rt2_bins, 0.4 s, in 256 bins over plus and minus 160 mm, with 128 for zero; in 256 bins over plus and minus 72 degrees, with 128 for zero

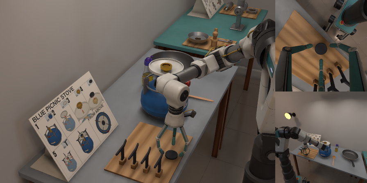R 334 -177 51, 0 0 -100, 5 100 0, 72, tips 0 -42 199, 37 21 200, -36 21 200. Base. Camera 309 1016 1089, 12 -84 -53, -99 -15 1

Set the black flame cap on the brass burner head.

0 128 128 116 128 128 128 150 128 128 128 128 128 128 128 128 128 128 128 128
